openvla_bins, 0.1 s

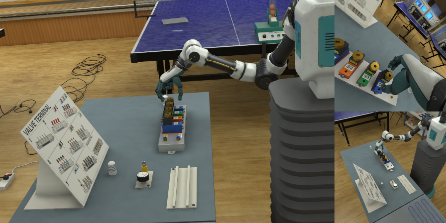R 13 -58 2026, 8 93 37, -100 5 8, 56, tips 19 9 124, 24 79 125, 7 80 125, -10 40 66, -21 39 60. Base. Camera 795, -9 -93 -36

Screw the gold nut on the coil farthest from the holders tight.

128 128 128 128 128 128 134 128 128 128 128 128 128 128 128 128 128 128 128 128 128 128 128 128 128
